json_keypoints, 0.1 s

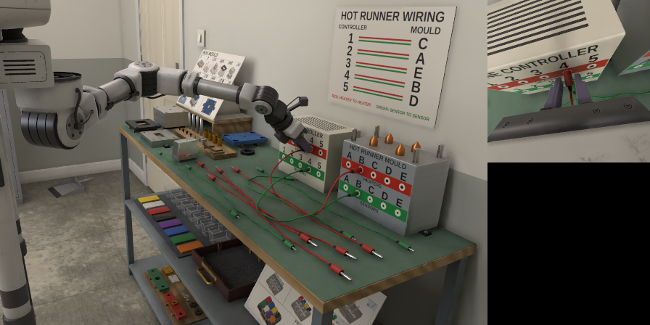R 948 0 132, 71 1 -71, 0 -100 -1, 24. Base. Camera 147 -995 505, 48 82 -32, 87 -50 3
{"arm": {"points": [863.5, -0.6, 217.4, 948.3, 22.2, 132.7, 948.1, -21.5, 132.1]}, "base": [0.0, 0.0, 0.000]}

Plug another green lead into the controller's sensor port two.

{"arm": {"points": [863.2, -0.8, 218.3, 948.0, 24.5, 133.6, 947.8, -24.2, 132.8]}, "base": [0.1, 0.0, 0.000]}
